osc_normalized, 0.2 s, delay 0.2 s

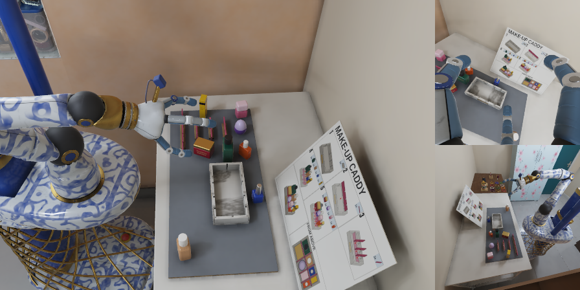R 435 3 370, 82 38 -42, 35 -92 -15, 126, tips 0 -71 147, 62 35 147, -62 35 147. Base. Camera 592 -624 1049, -11 65 -76, 98 18 2

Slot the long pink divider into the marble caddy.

[0.005, 0.297, -0.129, -0.273, 0.276, 0.132, -0.42, 0.000, 0.025, 0.001, -0.032, -0.018, 0.000, 0.032, -0.018, 0.000, 0.000, 0.000, 0.000]
